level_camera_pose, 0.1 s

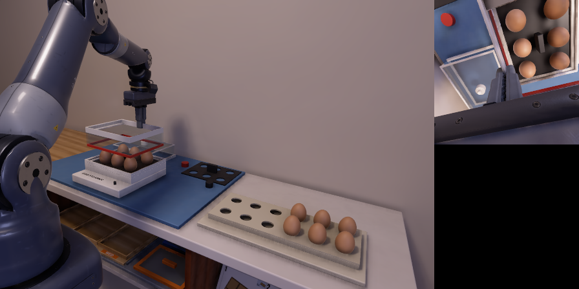R -259 240 976, 0 100 1, -48 1 -88, 3. Base. Camera 426, 2 29 96, 100 -6 0
R435560494500600501452501412003 B500500500

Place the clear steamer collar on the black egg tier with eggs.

R435564494500600499453499412000
